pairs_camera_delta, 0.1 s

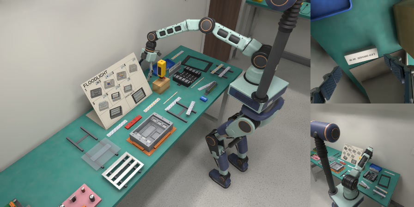R -86 -196 1727, -26 84 47, 66 51 -55, 106. Base. Camera 1112, -1 -72 -69

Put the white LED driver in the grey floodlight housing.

position x=+0 y=+0 z=+0 rotation rx=-0.1 ry=-0.1 rz=+0.2 | base forward=+0 left=+0 turn_left=+0.0
